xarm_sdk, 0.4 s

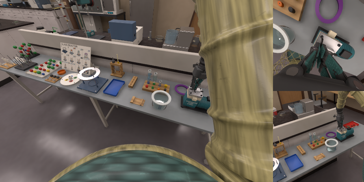R 651 -414 207, -7 0 -100, -17 -99 1, 4. Base. Head 0 46. Camera 131 0 691, 70 0 -72, 0 -100 0
arm.set_servo_cartesian([651.2, -414.2, 206.8, 179.3, 4.0, -9.7])
arm.set_gripper_position(29)
base.move(0.0, 0.0, 0.0)
head.move(0.1, 45.9)

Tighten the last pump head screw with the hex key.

arm.set_servo_cartesian([652.9, -409.5, 206.6, 179.7, 4.2, -17.6])
arm.set_gripper_position(159)
